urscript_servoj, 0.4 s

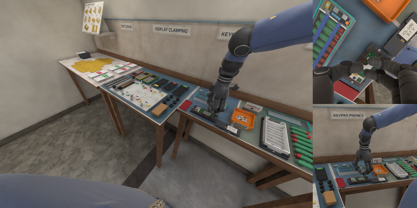R joints 130 15 -123 112 -56 28 -23, 677 12 52, 0 1 -100, -89 -45 0, 4, tips 0 -15 158, 15 15 161, -15 8 159. Torso joints 446. Camera 127 42 470, 64 41 -65, 53 -85 0
servoj([2.2748, 0.2681, -2.1547, 1.9497, -0.9747, 0.4916, -0.4039])
rq_move(249)
set_thumb([0.000, -0.015, 0.158])
set_index([0.015, 0.015, 0.161])
set_middle([-0.015, 0.008, 0.159])
set_torso([0.446])

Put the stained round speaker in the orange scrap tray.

servoj([2.2889, 0.3883, -2.2208, 1.9532, -1.0135, 0.4773, -0.3898])
rq_move(255)
set_thumb([0.000, -0.012, 0.156])
set_index([0.015, 0.010, 0.158])
set_middle([-0.015, 0.008, 0.158])
set_torso([0.445])
